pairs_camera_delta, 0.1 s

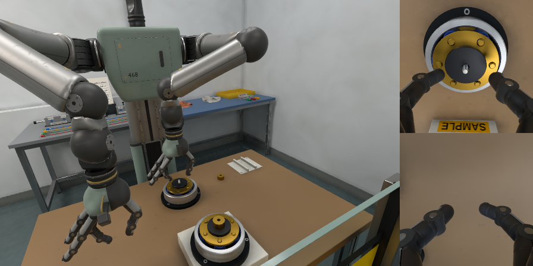R -192 237 479, 7 93 35, -91 20 -37, 29, tips 0 -24 145, 23 100 131, 0 23 146, -23 102 129. L -77 151 743, 6 94 35, 91 -19 36, 52, tips 0 36 145, 23 -103 129, 0 -33 147, -23 -103 129. Base. Camera 494, -6 -93 -36

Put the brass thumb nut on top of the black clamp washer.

R: position x=+0 y=+0 z=+0 rotation rx=-0.1 ry=+0.0 rz=+0.1 grip=+1 thumb thumb_x=+0 thumb_y=+1 thumb_z=+0 index index_x=+0 index_y=+2 index_z=-2 middle middle_x=+0 middle_y=+0 middle_z=+0 ring ring_x=+0 ring_y=+0 ring_z=+0 | L: position x=+35 y=-21 z=+16 rotation rx=+0.5 ry=+5.2 rz=+1.9 grip=-8 thumb thumb_x=+0 thumb_y=-3 thumb_z=+0 index index_x=+0 index_y=+0 index_z=+0 middle middle_x=+0 middle_y=+4 middle_z=+0 ring ring_x=+0 ring_y=+0 ring_z=+0 | base forward=+0 left=+0 turn_left=+0.0
